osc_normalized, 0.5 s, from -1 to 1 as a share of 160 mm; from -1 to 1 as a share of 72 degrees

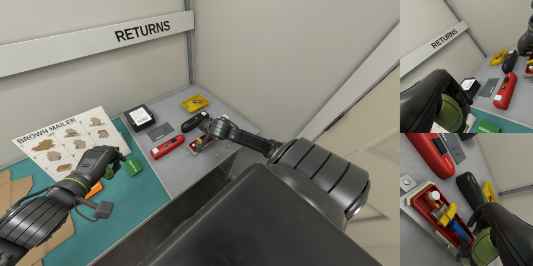R 388 -358 28, 0 -39 -92, 100 4 -2, 15, tips 17 26 107, 17 69 108, 7 44 74, -10 40 66, -21 39 59. L 406 15 180, 33 -35 -88, -63 61 -48, 0, tips 21 -44 80, 17 -47 124, 6 -44 74, -10 -40 66, -22 -38 60. Base. Head -39 52. Camera 81 -48 593, 49 -39 -78, -62 -78 0

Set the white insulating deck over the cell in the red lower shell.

[0.001, 0.000, 0.126, 0.000, 0.000, 0.000, 0.70, 0.000, 0.000, 0.000, 0.000, 0.000, 0.000, 0.000, 0.000, 0.000, 0.000, 0.000, 0.000, 0.000, 0.000, 0.000, 0.000, 0.000, 0.000, 0.000, 0.000, 0.000, 1.00, 0.000, 0.000, 0.000, 0.000, 0.000, 0.000, 0.000, 0.000, 0.000, 0.000, 0.000, 0.000, 0.000, 0.000, 0.000, 0.000, 0.000, 0.000, 0.000, 0.000]
